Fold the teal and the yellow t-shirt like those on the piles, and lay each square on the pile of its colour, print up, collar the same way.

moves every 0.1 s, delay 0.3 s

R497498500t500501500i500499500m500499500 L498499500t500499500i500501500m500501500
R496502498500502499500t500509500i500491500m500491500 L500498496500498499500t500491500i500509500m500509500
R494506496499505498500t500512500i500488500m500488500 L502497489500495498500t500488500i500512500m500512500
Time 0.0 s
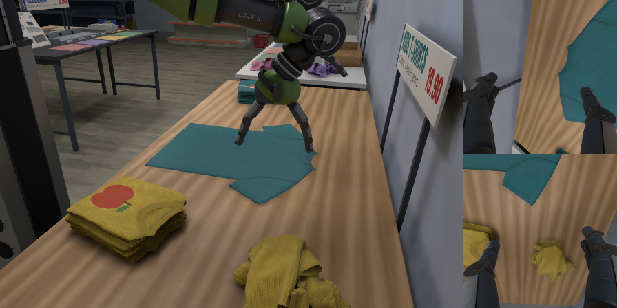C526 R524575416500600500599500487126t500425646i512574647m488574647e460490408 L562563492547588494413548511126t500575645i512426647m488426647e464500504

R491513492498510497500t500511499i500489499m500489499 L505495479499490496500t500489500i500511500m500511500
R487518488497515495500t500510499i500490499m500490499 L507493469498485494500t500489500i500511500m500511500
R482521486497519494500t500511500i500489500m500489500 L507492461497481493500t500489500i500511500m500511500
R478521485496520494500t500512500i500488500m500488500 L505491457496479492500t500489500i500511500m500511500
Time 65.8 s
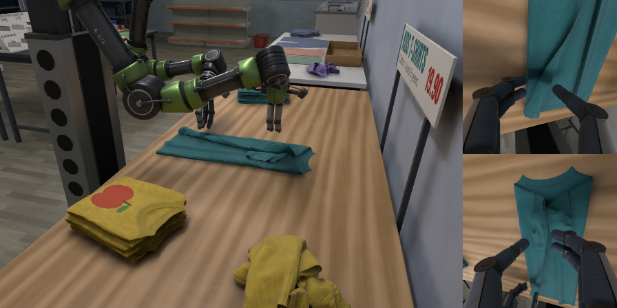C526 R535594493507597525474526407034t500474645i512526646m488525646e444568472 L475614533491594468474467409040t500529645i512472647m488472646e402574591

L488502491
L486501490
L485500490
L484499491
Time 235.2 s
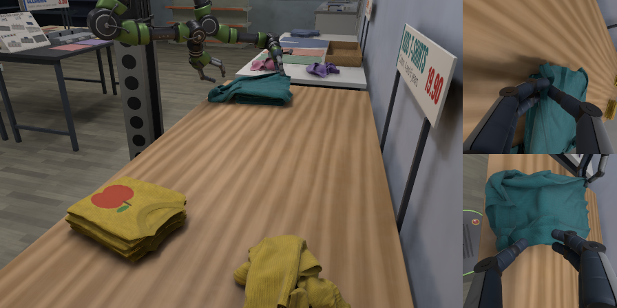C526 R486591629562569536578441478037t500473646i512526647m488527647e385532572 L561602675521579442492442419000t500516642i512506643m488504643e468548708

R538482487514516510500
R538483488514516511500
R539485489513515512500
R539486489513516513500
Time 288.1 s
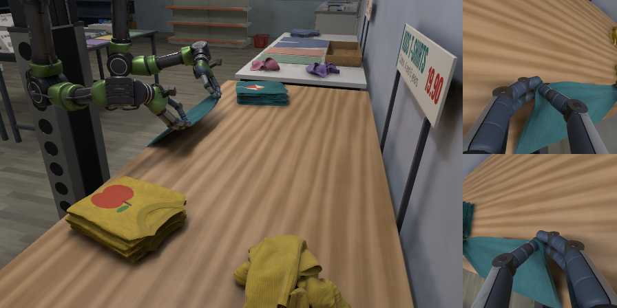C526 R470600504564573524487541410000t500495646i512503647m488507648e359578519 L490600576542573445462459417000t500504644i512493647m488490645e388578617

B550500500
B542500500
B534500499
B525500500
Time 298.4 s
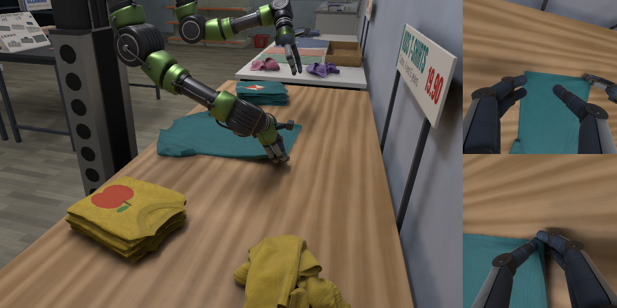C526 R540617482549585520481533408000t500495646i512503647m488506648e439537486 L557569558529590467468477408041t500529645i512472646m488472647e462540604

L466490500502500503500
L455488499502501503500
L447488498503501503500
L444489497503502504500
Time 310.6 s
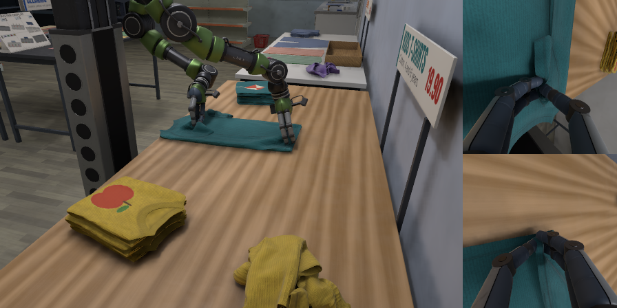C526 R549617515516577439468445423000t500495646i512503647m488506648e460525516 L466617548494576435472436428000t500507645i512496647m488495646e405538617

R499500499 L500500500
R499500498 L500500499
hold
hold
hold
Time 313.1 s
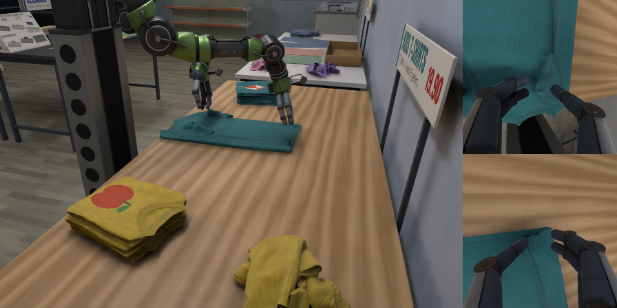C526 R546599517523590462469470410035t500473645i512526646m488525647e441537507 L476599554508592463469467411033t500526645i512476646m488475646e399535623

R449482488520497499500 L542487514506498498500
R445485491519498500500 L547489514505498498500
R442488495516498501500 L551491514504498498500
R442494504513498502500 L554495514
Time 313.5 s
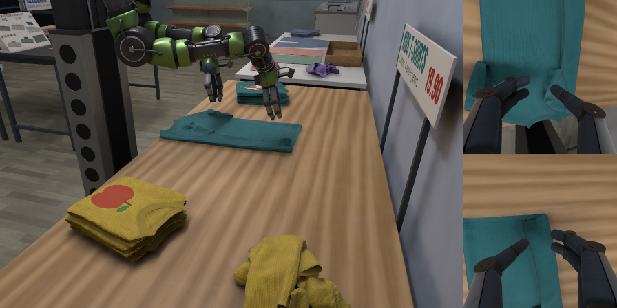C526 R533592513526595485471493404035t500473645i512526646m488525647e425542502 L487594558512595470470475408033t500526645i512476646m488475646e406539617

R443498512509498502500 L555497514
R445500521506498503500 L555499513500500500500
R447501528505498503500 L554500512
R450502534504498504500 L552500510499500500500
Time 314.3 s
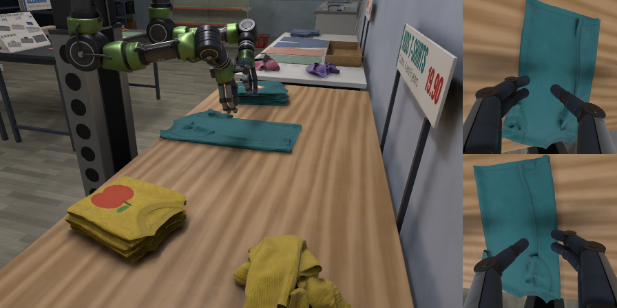C526 R498589522522597509475514404035t500473645i512526646m488525647e393543502 L522592567513595473471478407033t500526645i512476646m488475646e436544608

R472506552501499503500 L546503502499500500500
R479509555500499503500 L541506498
R485512557499500503500 L536509496500500500500
R490514558497500503500 L529513494501500501500
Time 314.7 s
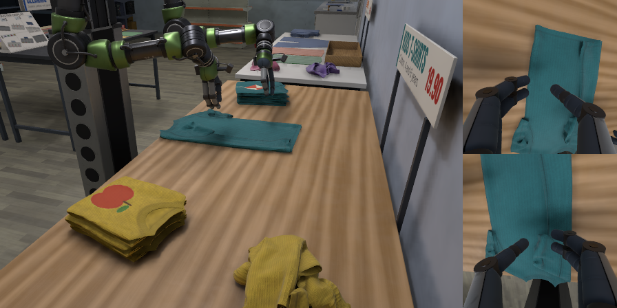C526 R485591536519598511477516404035t500473645i512526646m488525647e385542497 L538592569513595472471476407033t500526645i512476646m488475646e452543607

R493515559495500503500 L525517492502500501500
R495516559494500504500 L521520491502500501500
R497517559493500504500 L518522490502500501500
R500518559492501503500 L514523489502500501500
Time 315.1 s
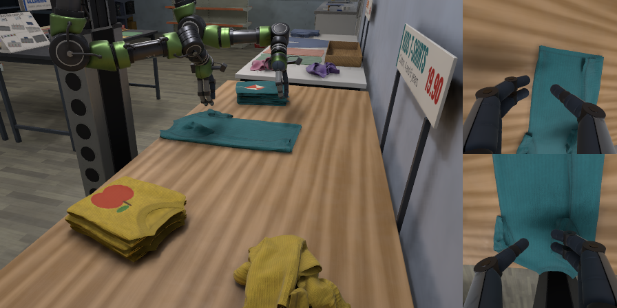C526 R480595554515598509476512404035t500473645i512526646m488525647e392543494 L550596568512595472471476407033t500526645i512476646m488475646e464540606

R502518557492501503500 L511523488502500501500
R502515549493500502500 L507521489502500501500
R502511539495500502500 L504516491502500501500
R501506523497500501500 L501509494
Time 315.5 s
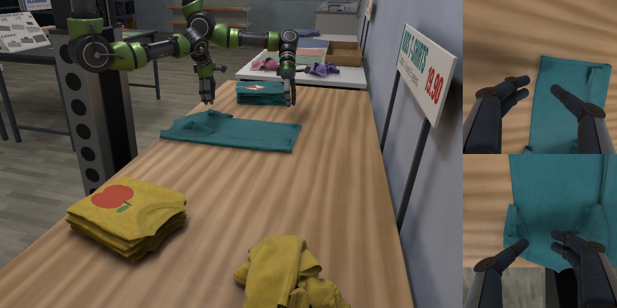C526 R480601573511599500476502403035t500473645i512526646m488525647e406544501 L557603564510596474471478407033t500526645i512476646m488475646e472537604

R500503511
hold
hold
hold
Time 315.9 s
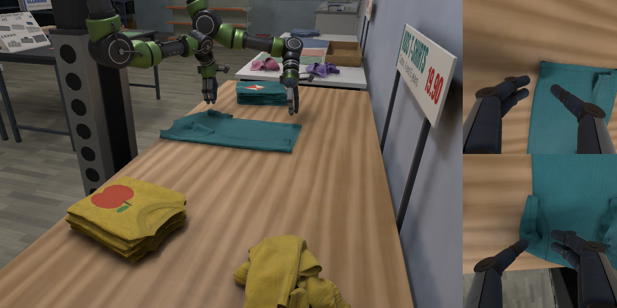C526 R481605586509599493475496403035t500473645i512526646m488525647e413543509 L558609562509597476472479406033t500526645i512476646m488475646e476535603

L499500500
hold
hold
R499501499 L500503498502500500500
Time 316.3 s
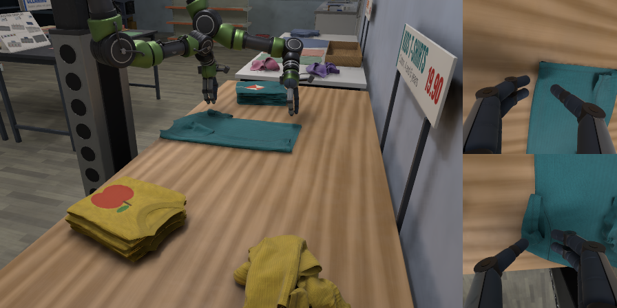C526 R481605586509599493475496403035t500473645i512526646m488525647e413543509 L558609562509597476472479406033t500526645i512476646m488475646e476535603

R498503499501500501500 L502507495503500500500
R497506498 L504513491506500500500
R497507498502500501500 L505517489508500500500
R496509497503500501500 L506520488509500500500
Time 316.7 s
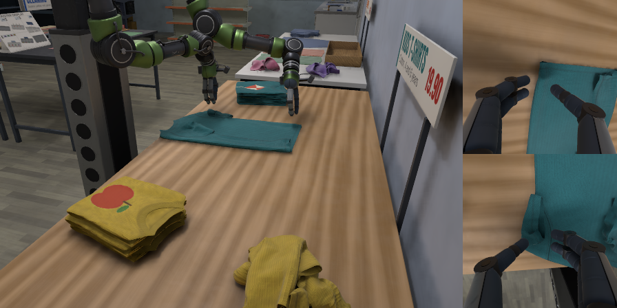C526 R481605586509599494475496403035t500473645i512526646m488525647e413543509 L558610562509597477472480406033t500526645i512476646m488475646e476535602

R496509498503500501500 L505521487509499500500
R496508498 L505519489508499500500
R497506498502500501500 L503515491507499500500
hold
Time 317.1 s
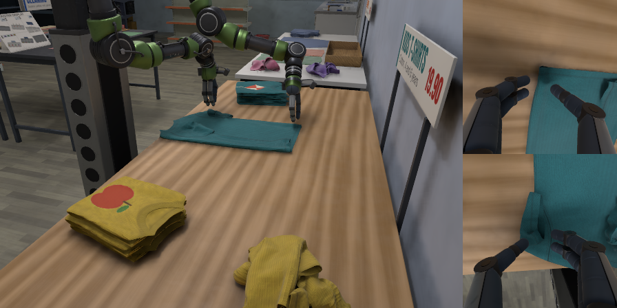C526 R480608585508600496475498403035t500473645i512526646m488525647e412544508 L560616559508599485472488405033t500526645i512476646m488475646e482531598

L500503497
R499500500 Lm500500501
hold
hold
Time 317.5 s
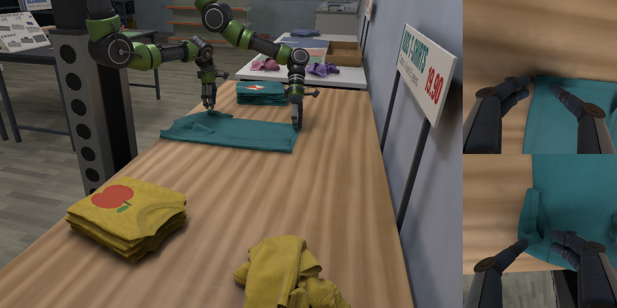C526 R479610585507600498475500403035t500473645i512526646m488525647e412544507 L562620556508599492473495404033t500526645i512476646m488476646e486528596

hold
Lt500496500i500505500m500504501
L498502499
L498503498t500496500i500505500
L497503496t500496500i500505500m500505500
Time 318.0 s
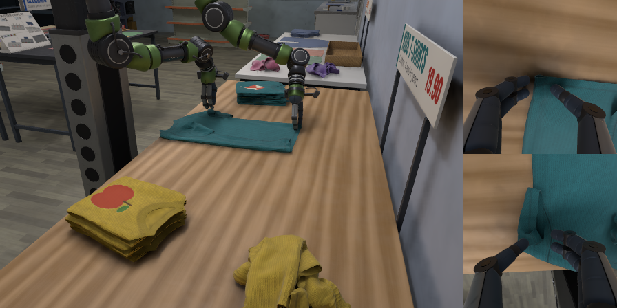C526 R479610585507600498475500403035t500473645i512526646m488525647e412544507 L562620556508599493473495404032t500526645i512476646m488476646e486528595

L496503495t500496500i500505500
L496503494t500496500i500505500
L496503494t500496500i500505500m500504500
L496502494t500496500i500505500
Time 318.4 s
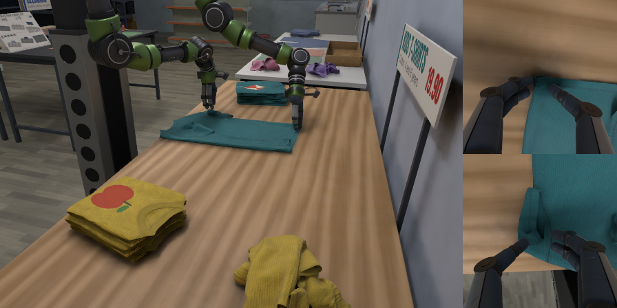C526 R479610585507600498475500403035t500473645i512526646m488525647e412544507 L562620556509599493473496404023t500520645i512483647m488478646e486528595

L495502494t500496500i500505500
L495502494t500496500i500505500m500499501
L495502494t500496500i500505500
L496502494t500496500i500506500
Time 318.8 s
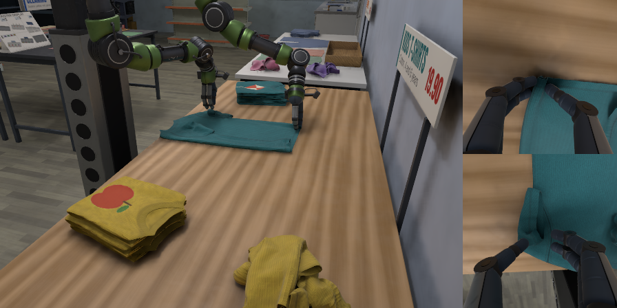C526 R479610585507600498475500403035t500473645i512526646m488525647e412544507 L562620554509599493473496404014t500515645i512488647m488480646e486528594

Lt500495500i500506499m500499500
Lt500495500i500506499
Lt500495500i500507499m500500501
Lt500494500m500499501
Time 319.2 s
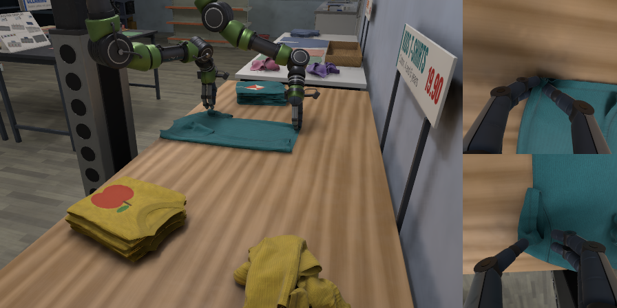C526 R479610585507600498475500403035t500473645i512526646m488525647e412544507 L561620552509599493473496404009t500511645i512493647m488477646e486528594

Lt500493497i500508497m500504500
Lt500480489i500519490m500515496
Lt500470479i500528483m500525491
Lt500468477i500531481m500524490
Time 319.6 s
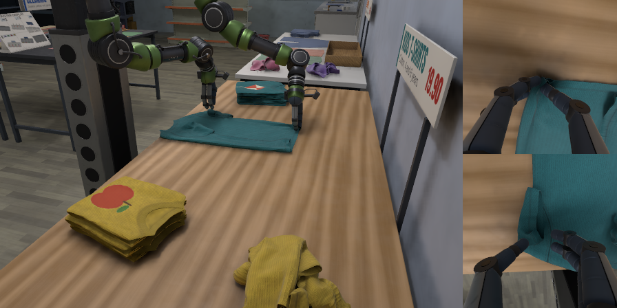C526 R479610585507600498475500403035t500473645i512526646m488525647e412544507 L561620552509599493473496404007t500508647i512493649m488475646e486528594

Lt500470479m500516493
hold
Lm500512495
hold
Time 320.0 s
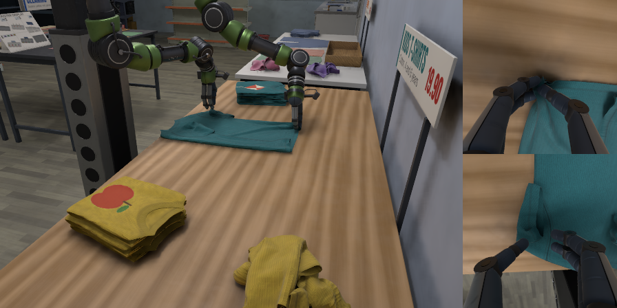C526 R479610585507600498475500403035t500473645i512526646m488525647e412544507 L561620552509599492473495404000t500504644i512493648m488490642e486528594

hold
R500500502499500500500 L497501501498501500500
R500500504498500501500 L498499502496501501500
R501500509496500502500 L498498503492501501500
R502500511494500503500 L499496505489500501500
R502500514493500503500 L500495506487500501500
R502500514492500503500 L500494506486500501500
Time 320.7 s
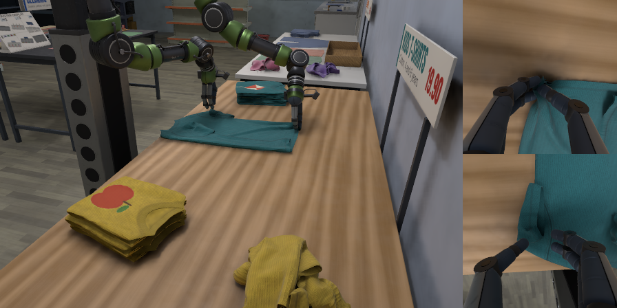C526 R479610586506600496475498403035t500473645i512526646m488525647e413543509 L561620552508599489472492404000t500504644i512493648m488490642e486528595

R502501514492500503500 L500494505486501501500
R502503513492500504500 L500494504486501501500
R502506512493500504500 L500494504486501501500t500475483i500529484m500509496
R502510512493501504500 L500495504487501501500t500480488i500524488m500505498
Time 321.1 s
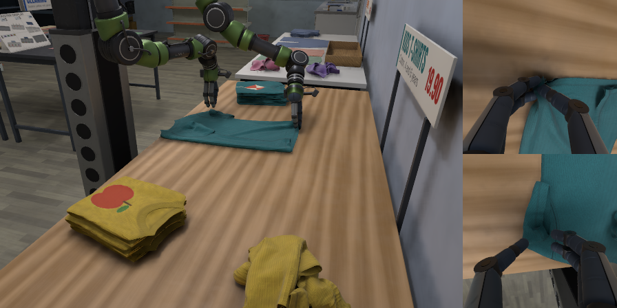C526 R480610590502599488476488404035t500473645i512526646m488525647e418542516 L561619554507596474472477407000t500504644i512493648m488490642e487528598

R502515509 L499496503491500501500t500485492i500519491m500500501
R500519506497500501500 Lt500487494i500518492m500499501
R499519501 L499498500499500500500
R498517499 Lt500486493
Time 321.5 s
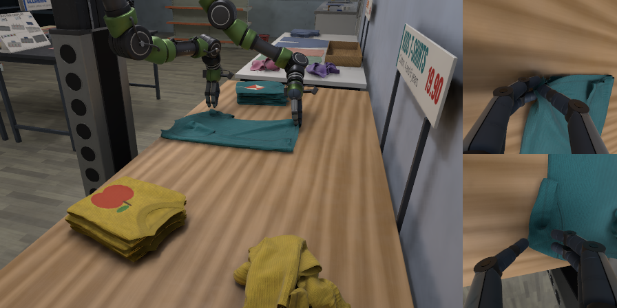C526 R481613594498598480476480405035t500473645i512526646m488525647e424540523 L562617555506592460471463411000t500504644i512493648m488489643e491526601

R499511498
Li500519492
hold
hold
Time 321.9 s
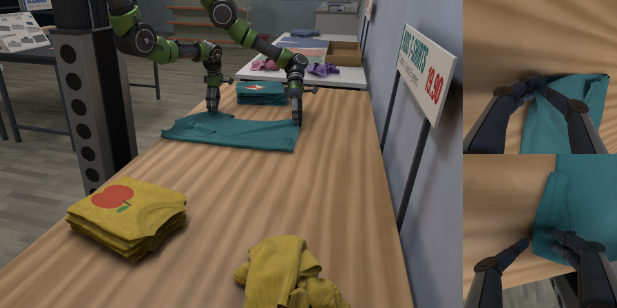C526 R481619595498598479476479405034t500474645i512526646m488525647e425539525 L562617555506591459471462412000t500504644i512492648m488488644e491525601

R499502499t500501501i500498500m500497500
R499502498t500504501i500495500m500495500
R498503497m500495500
R497503494t500505500i500495500m500495500
R497502493t500505500i500495500m500495500
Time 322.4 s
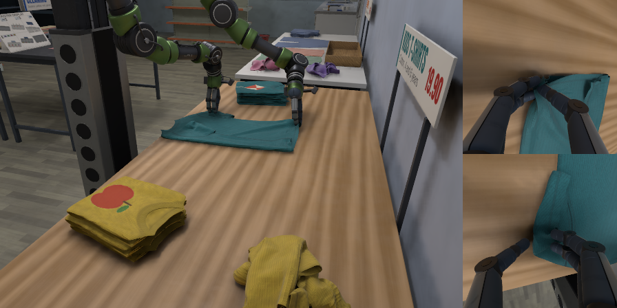C526 R481619595498598479476479405030t500476645i512524646m488522647e425539525 L562617555506591459471462412000t500504644i512493648m488488644e492525601

R496502492t500505500i500495500m500495500
R497502493t500504500i500495500m500495500
R496501493t500504500i500495500m500495500
R497501493t500504500i500495500m500495500
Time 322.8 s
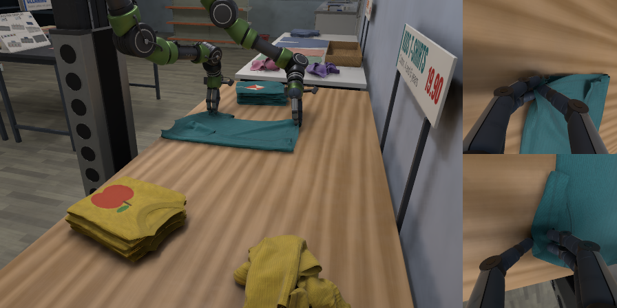C526 R481620594498598479476479405018t500482645i512518646m488517647e425539524 L562617555506591459471462412000t500504644i512493648m488488644e492525601

R497501493t500504500i500495500m500495500
R497500494t500504500i500495500m500495500
R497500494t500504500i500495500m500494499
Rt500504500i500495500m500494499
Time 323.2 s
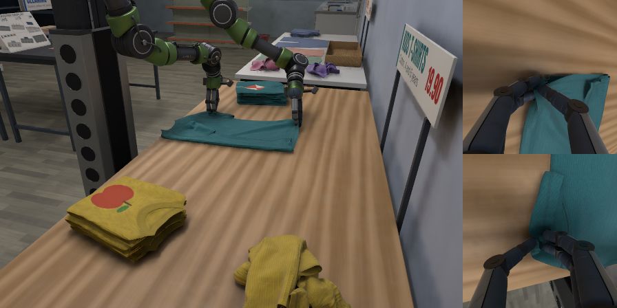C526 R481620592498598479476479405007t500487645i512512646m488511647e424540523 L562617555506591459471462412000t500504644i512493648m488488644e492525601

Rt500505500i500495500m500494500
Rt500505500i500495500
Rt500501500i500495500m500494500
Ri500494500m500494499
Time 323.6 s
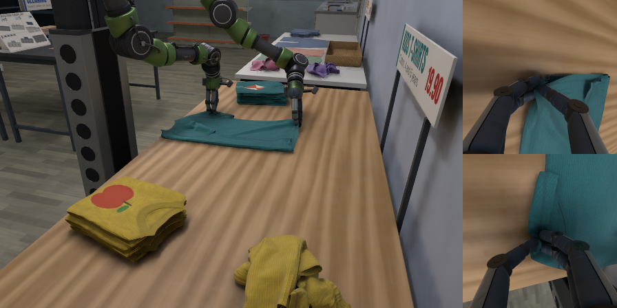C526 R480620591498598479476479405000t500490646i512507647m488507647e423540522 L562617555506591459471462412000t500504644i512493648m488488644e492525601

Rt500509496i500494497m500492496
Rt500523488i500485491m500483490
Rt500533479i500477485m500474484
Rt500535476i500475484m500473483
Rt500533478i500475485
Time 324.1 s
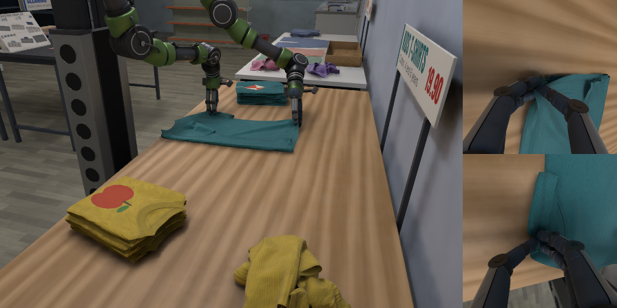C526 R480620591498598479476479405000t500490646i512504647m488504647e423540522 L562617555506591459471462412000t500504644i512493648m488488644e492525601

hold
R498496498502500499500 L498497499502500499500
R498490497504500498500 L498495499505499498500
R497481494507500497500 L497491497508499496500
R496473490510500496500m500473484 L497488495511498494500
R494469484512500495500 L496486492513498493500
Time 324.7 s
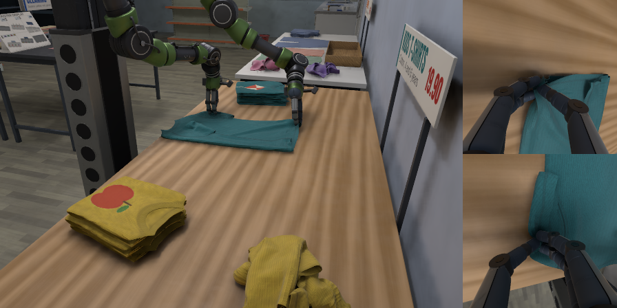C526 R480619591498598479476480405000t500492645i512503646m488504647e422541521 L562617555506592460471463411000t500504644i512493648m488488644e490527601

R493469480513500495500 L496486490514498493500
R492471476513500494500 L495487488514498493500m500502499
R492475474512499494500 L495489487514498493500
R490478471512499495500 L494491485513498493500
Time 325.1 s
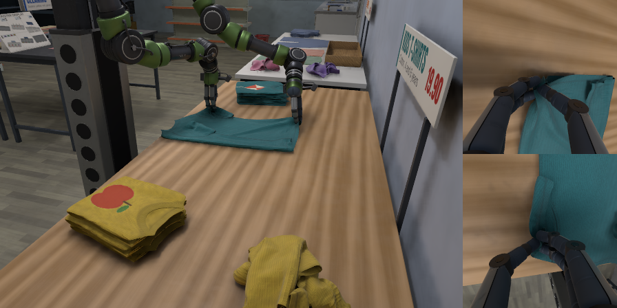C526 R479611588502600490475491403000t500493645i512503646m488504647e415543511 L561614554512595472471476407000t500504644i512493649m488488644e479533599

R490482469512499495500 L494492484513498493500
R489485467512500495500 L494493483512499493500
R489489465511500495500 L494494482512499493500
R488492465511500495500 L493497482513499493500
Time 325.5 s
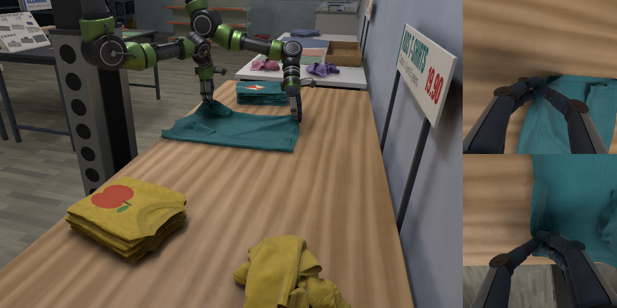C526 R477603579508600505476507403000t500493645i512503646m488504647e404544499 L560611550520597487472493404000t500504644i512493649m488488644e473536596

R488496464511500495500 L493499481513498493500
R488500464512500494500 L493501481513498493500
R488503464512500494500 L494502481513498493500
R489507465512499494500 L494504481513498493500
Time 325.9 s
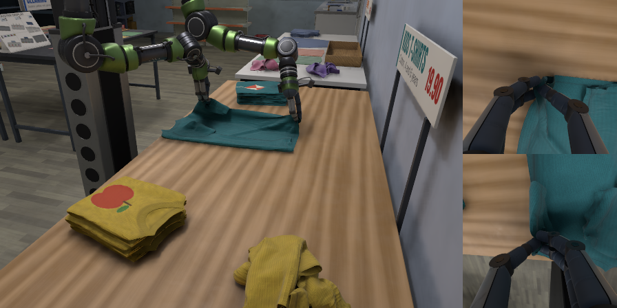C526 R474599568514597518477521405000t500493645i512503646m488504647e390542491 L558609544527596502474509404000t500504644i512493649m488488644e470536593

R489511466513499494500 L494506482514498493500
R490516469513499494500 L493509483515498492500
R491519472514500494500 L494511484515498492500
R492522477514500493500 L495512486515498491500
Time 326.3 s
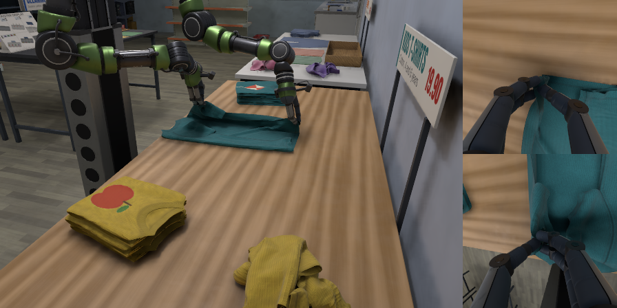C526 R470600557519593531479535409000t500493645i512503646m488504647e377539490 L557610538534593517477525406000t500504644i512493649m488488644e469535587

R493525482514500493500 L495514489515498492500
R496523488512500494500 L497512492513498493500
R498519493510500495500 L497510495511499494500
R499512497 L498506498
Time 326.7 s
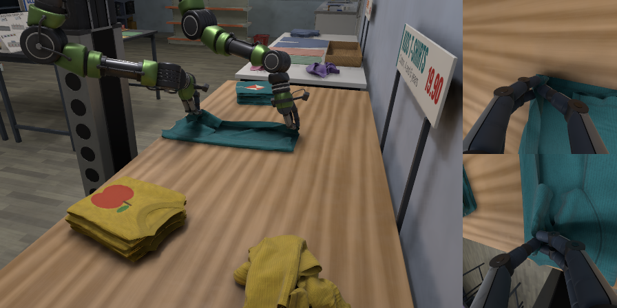C526 R468607548525585546483550415000t500493645i512503646m488504647e371537498 L555614533541585533483543412000t500504644i512492649m488488644e470533580

hold
R499502501 L499501501501500499500
hold
R500500501500500500500
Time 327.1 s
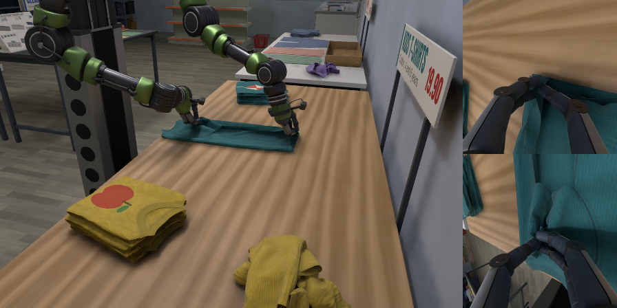C526 R467613546529578555485560421000t500493645i512503646m488504647e373538502 L555617532546578543487554417000t500504644i512492649m488488644e472530575

hold
hold
hold
R499499501
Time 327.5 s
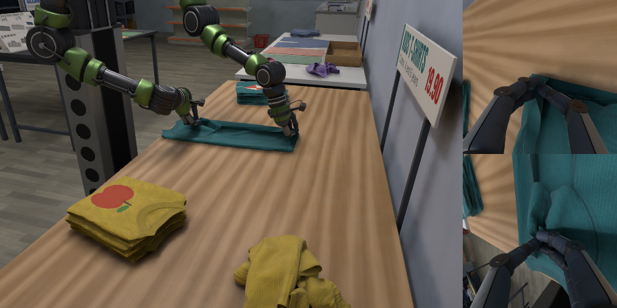C526 R467613546529578555485560422000t500493645i512503646m488504647e373538502 L555617532546577544487555417000t500504644i512492649m488488644e472530575

R499499502
L499499502
hold
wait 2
R499499499499500500500 L499499498
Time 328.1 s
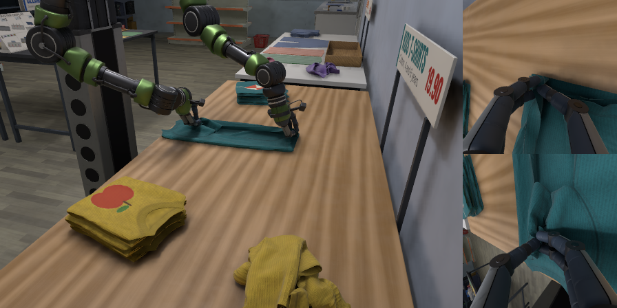C526 R467613546529578555485560422000t500493645i512503646m488504647e373538501 L555617532546577544487555417000t500504644i512492649m488488644e472530575

R498499497498500500500t500524485i500484490m500481489 L498498496t500493495i500513493m500499500
R498497496496500501500t500502496i500504498m500502497 L497497494t500509500i500496497m500492502
R498496495496500501500t500482500i500519500m500521499 L497496493t500522501i500482498m500486503
R498494495495500502500t500477501i500521501m500524500 L497495493t500525502i500479499m500486503
R498493495496501501500t500477502i500522502m500523501 L497494493m500491501
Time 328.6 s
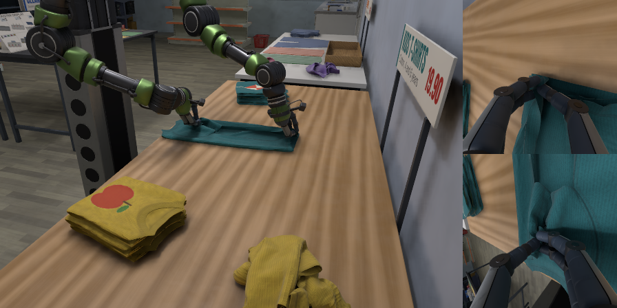C526 R467613545529579554485559421000t500493645i512503646m488504647e372538502 L555617531546577544487555417000t500505644i512492648m488487644e472530575

R497491495495501501500t500490501i500512501m500511501 L497492494t500507500i500492500
R498490496495501501500i500505500m500503500 L497491494
R499487496494500502500t500501500i500501500 L498488494498500501500
R501484497492501501500t500501500m500499500 L498486495495501502500
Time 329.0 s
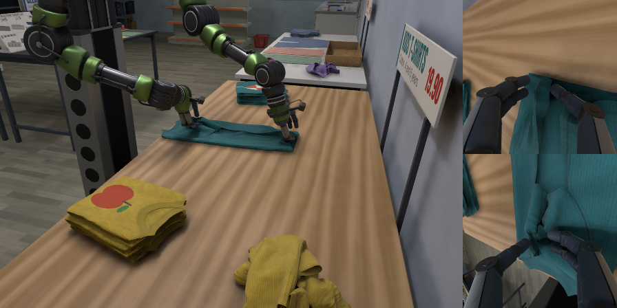C526 R467611543528582550484555418039t500471645i512525646m488528646e370537502 L554616529546577544487555417039t500529645i512473647m488473647e472530573

R503476496489501501500 L498479495490502503500
R506470495486502501500 L498474498486502505500
R509466492485502501500 L498472501484503506500
R510467490486502501500 L498473505483503506500
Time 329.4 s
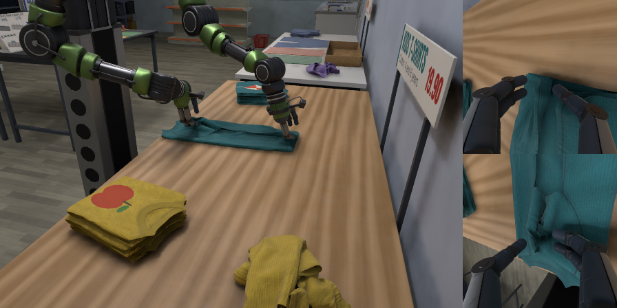C526 R466607542527586543483549414041t500470645i512528646m488528646e367536500 L553612526545579541486552416040t500529645i512472647m488472646e470531575

R511470487488501501500 L499476510483504507500
R512473486490501501500 L499478515483505508500
R514475485491500501500 L500480519484506509500
R515476484492500500500 L500482522484506509500
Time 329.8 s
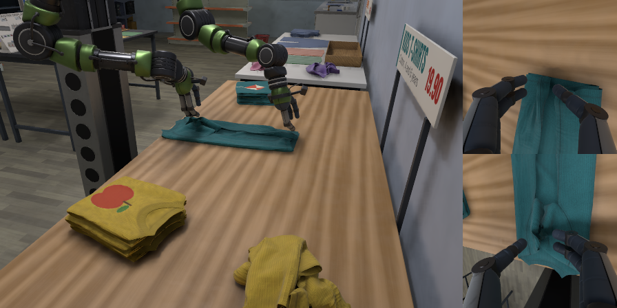C526 R469597538527592529481534408040t500471645i512528646m488528646e367535497 L553604526541588525480535409040t500529645i512472647m488472646e467535583

R516475483493499500500 L500483524485507509500
R517475482493499500500 L500485525485507509500
R520472480494498500500 L500486523485508508500
R522470479494498501500 L501488521484508508500
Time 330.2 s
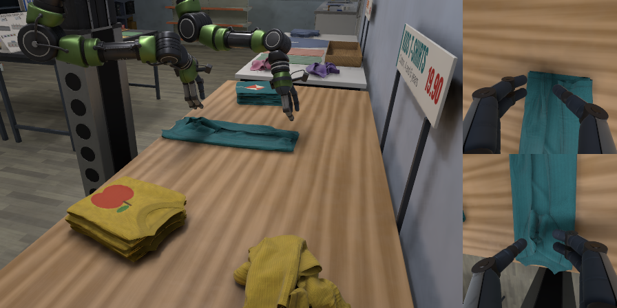C526 R474589533526595519480525405040t500471645i512528646m488528646e371537499 L553597532533594506472516405040t500529645i512472647m488472646e465538591

R526466478495498501500 L501490519485509507500
R528465478496498501500 L501491518485509506500
R526469480497498500500 L501494514488508505500
R520475484 L500496511491506504500
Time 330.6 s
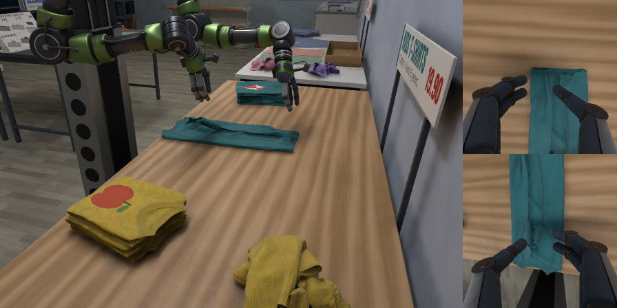C526 R481580526526596514482518403040t500471645i512528646m488528646e379540502 L552593539524596486463496407040t500529645i512472647m488472646e466538596

R512484490 L500497506495504502500
hold
hold
hold
